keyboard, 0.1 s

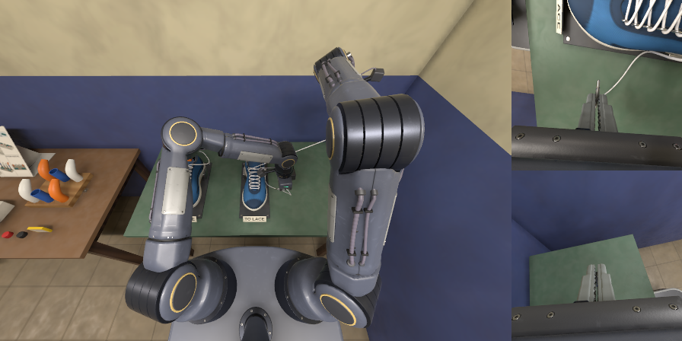R 337 374 457, 63 77 -9, -14 0 -99, 3. L 118 648 379, 9 100 3, -8 -2 100, 4. Base. Head 0 54. Camera 803, 0 81 59, 100 0 0

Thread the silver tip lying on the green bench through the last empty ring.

R> x3 L> a12 r15 w10 e5 l1 x4
